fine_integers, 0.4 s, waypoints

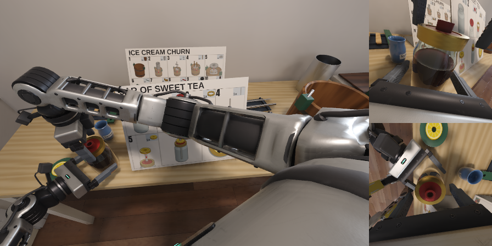R 465 92 147, 0 0 -100, 99 -10 0, 92. L 466 90 54, 44 -88 -20, -90 -44 0, 102. Base. Head -29 49. Camera 108 -38 537, 57 -32 -76, -48 -88 0
46484,9164,14748,-23276,-21037,-11,9217,46579,9017,5430,17229,-10672,13997,10166,0,0,0,-5047,8600

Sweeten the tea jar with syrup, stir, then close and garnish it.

46427,6851,20445,-22062,-22312,-34,9217,44271,13230,8352,17232,-10670,13996,10166,31,2,1,-5000,8579
